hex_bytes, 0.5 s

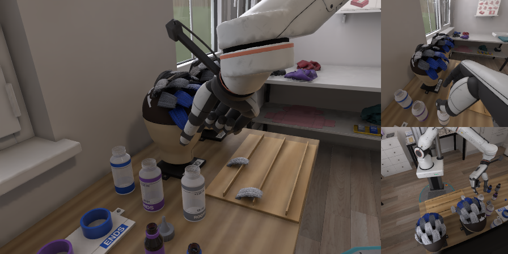R -3 238 528, -50 82 27, 48 0 88, 26, tips 21 33 176, 21 100 178, 9 62 105, -14 57 94, -30 55 85. Base. Camera 449, -2 39 92, 100 4 0

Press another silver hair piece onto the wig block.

7F98007EF800800800CF08008008008008008008008008008008008008008008003BF3C97FB
